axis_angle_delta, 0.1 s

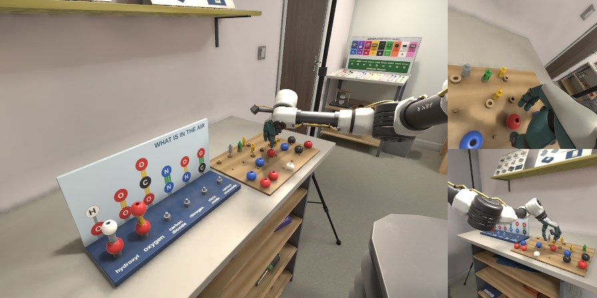R 390 -673 90, 0 1 -100, 38 -92 -1, 48, tips 15 16 124, 24 78 125, 6 79 125, -10 40 66, -21 39 60. Base. Camera 280 228 520, 29 -84 -46, -95 -32 -2

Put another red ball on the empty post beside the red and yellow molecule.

position: -0.8 -1.6 -0.5; rotation: -0.87 -0.09 0.49 0.2; gripper: 4.8; thumb: 0.0 0.0 0.0; index: 0.0 0.0 0.0; middle: 0.0 0.0 0.0; ring: 0.0 0.0 -0.1; little: 0.0 0.0 0.0
base: 0.0 0.0 0.0
